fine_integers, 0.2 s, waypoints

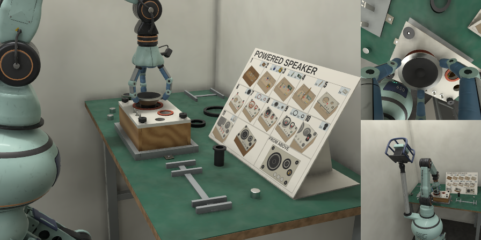R 321 -11 129, 0 1 -100, 0 -100 -1, 87, tips 0 -53 146, 43 25 146, -44 26 146. Base. Camera -30 -1246 481, 33 89 -32, 94 -34 0
32143,-1137,12918,-31339,20,43,8658,0,-5283,14638,4330,2505,14639,-4415,2556,14622,0,0,0

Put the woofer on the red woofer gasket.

32156,-1131,11296,-31345,9,19,7178,0,-2514,14145,650,569,13439,-717,538,13517,-11,5,1
